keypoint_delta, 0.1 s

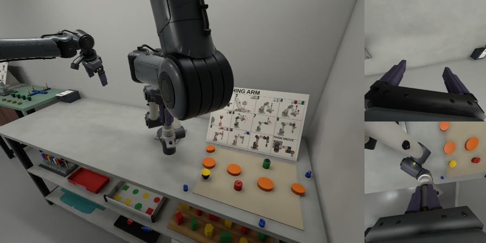R -69 327 579, -3 100 0, 92 2 -39, 17. L -451 263 920, -11 91 39, -79 -32 52, 94. Base. Camera 585, -2 51 86, 100 5 0

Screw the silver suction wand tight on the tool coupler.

R500500500486501506514501494 L500500500 B500500500
